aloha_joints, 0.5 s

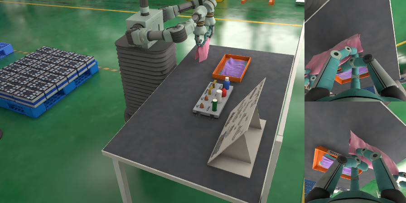R joints 100 10 -82 96 -122 123 136, 445 24 157, 1 0 -100, 0 100 0, 11, tips 0 23 112, 9 5 147, -7 2 146. L joints 104 45 -86 111 -119 123 115, 448 216 156, 0 0 -100, 0 100 0, 12, tips 0 -26 108, 6 -1 144, -10 -5 148. Torso joints 253. Base. Camera 1060 -1712 990, -43 69 -58, 88 47 -9
[1.807, 0.791, -1.505, 1.941, -2.078, 2.144, 2.006, 0.09, 0.000, -0.026, 0.108, 0.006, -0.001, 0.144, -0.010, -0.005, 0.148, 1.750, 0.170, -1.425, 1.679, -2.127, 2.139, 2.369, 0.08, 0.000, 0.023, 0.112, 0.009, 0.005, 0.147, -0.007, 0.002, 0.146, 0.253, 0.000, 0.000, 0.000]

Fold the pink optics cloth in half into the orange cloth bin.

[1.810, 0.756, -1.505, 1.898, -2.096, 2.126, 1.997, 0.00, 0.000, -0.025, 0.107, 0.004, -0.002, 0.144, -0.006, -0.003, 0.146, 1.764, 0.192, -1.438, 1.651, -2.135, 2.124, 2.326, 0.05, 0.000, 0.023, 0.112, 0.006, 0.004, 0.145, -0.006, 0.003, 0.145, 0.253, 0.000, 0.000, 0.000]
